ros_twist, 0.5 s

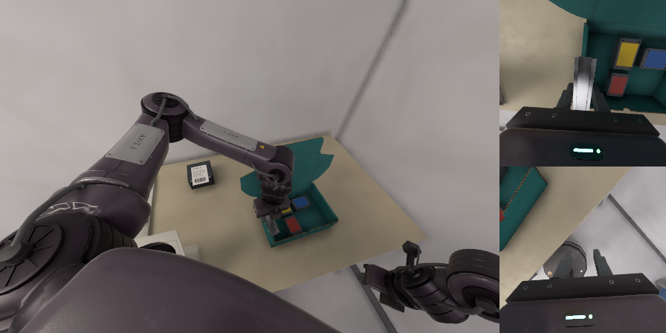R 334 -251 141, 20 0 -98, 0 -100 0, 40. L 394 85 130, -1 0 -100, 68 -73 0, 34. Base. Head 26 49. Camera 127 32 718, 59 29 -75, 43 -90 0

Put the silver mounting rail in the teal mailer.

right_twist: {linear: {x: -0.001, y: 0.000, z: 0.000}, angular: {x: 0.00, y: 0.00, z: 0.00}}
right_gripper: {position: 0.040}
left_twist: {linear: {x: 0.053, y: -0.056, z: -0.001}, angular: {x: 0.00, y: 0.00, z: 0.00}}
left_gripper: {position: 0.001}
cmd_vel: {linear: {x: 0.000, y: 0.000}, angular: {z: 0.000}}
head: {pan: 0.00, tilt: 0.00}
